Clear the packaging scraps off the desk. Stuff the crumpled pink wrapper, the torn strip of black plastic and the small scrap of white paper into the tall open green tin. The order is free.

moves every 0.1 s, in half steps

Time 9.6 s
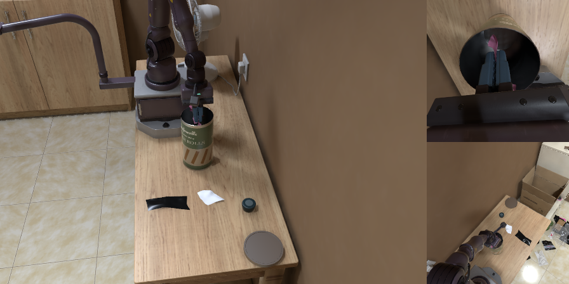C542 R489691485503598478402499483002e463583533

R500540500502500499530
R500522500
hold
hold
hold
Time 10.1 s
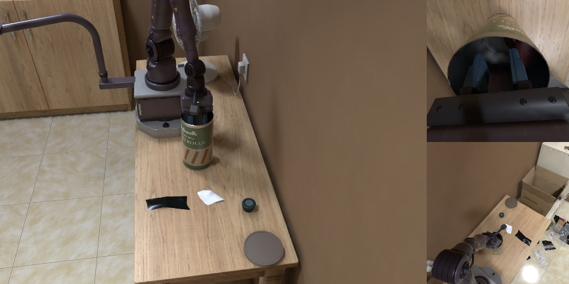C542 R489696485504598479402500483032e467584528

hold
hold
hold
hold
R499472503
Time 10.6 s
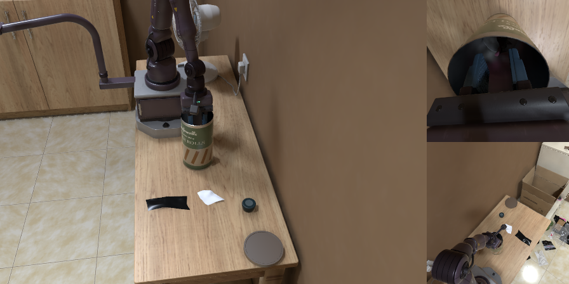C542 R489696485504598479402500483032e467584528

R500440504498500501500
R499416503494500499500
R495406496490500499500
R485412472485502498500e442498558
R475430445482502497512
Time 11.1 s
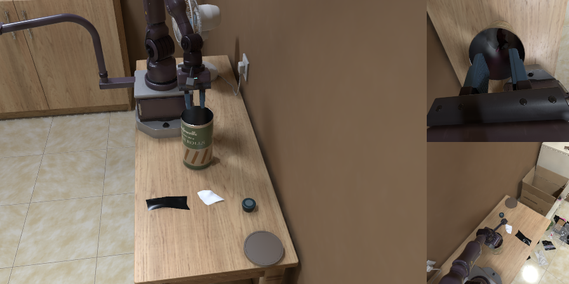C542 R486673482505595470401500483032e452581546

R466464422479502497500
R459494408477504498519
R458512403477502498500
R460522405479502497514
R461538411477502498500
